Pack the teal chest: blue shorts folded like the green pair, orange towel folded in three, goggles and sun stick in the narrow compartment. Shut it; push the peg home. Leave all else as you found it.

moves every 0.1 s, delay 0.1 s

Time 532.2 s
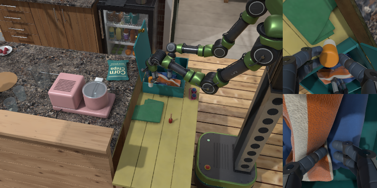C546 R551856642500600500516500599009t500486645i512512647m488512647e633779630 L514813593500600500440500580024t500521645i512479646m488481646e599770535

R500499496t500505500i500494499m500494499
R500499496t500505500i500494500m500495500
R500499496t500504500i500495500m500496500
Rt500504500i500495500m500496500
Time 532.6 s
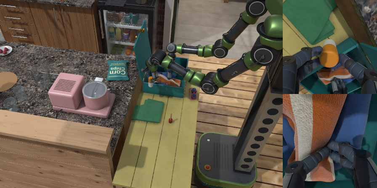C546 R551856641500600500516500599000t500492645i512505647m488507647e633779629 L514813593500600500440500580024t500521645i512479646m488481646e599770535

Rt500505500i500495500m500495500
R501500499t500505500m500495500
Rt500504500i500498499m500497500
Rt500512494i500489495m500490495
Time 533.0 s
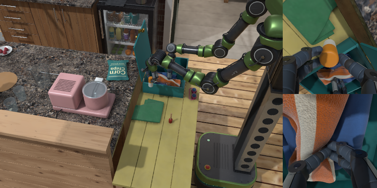C546 R551856641500600500516500599000t500494647i512504648m488504648e633779629 L514813593500600500440500580024t500521645i512479646m488481646e599770535

Rt500522487i500481490m500481490
Rt500528481i500475486m500476486
hold
Rt500524484
Rt500522485
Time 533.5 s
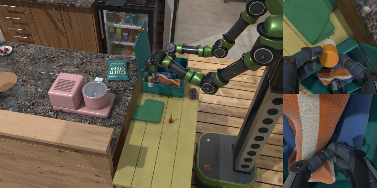C546 R551856641500600500516500599000t500501643i512499646m488500646e633779629 L514813593500600500440500580024t500521645i512479646m488481646e599770535

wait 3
R501499501
R502499503
R502499505
R502500505
R502500506
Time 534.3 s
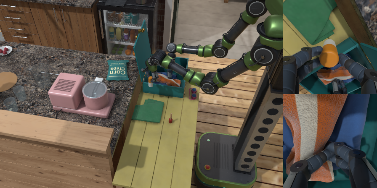C546 R551856642500600500516500599000t500501643i512499646m488500646e633779629 L514813593500600500440500580024t500521645i512479646m488481646e599770535

R502500507
R503499507
R503499507
R503499507i500480488
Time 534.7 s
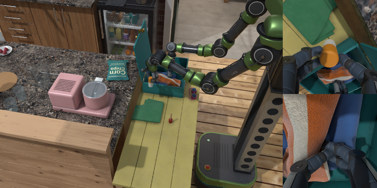C546 R552856645500600500516500599000t500501643i512498646m488500645e632779630 L514813593500600500440500580024t500521645i512479646m488481646e599770535

R502499507
R502499507501500500500
R502499506
R503499506
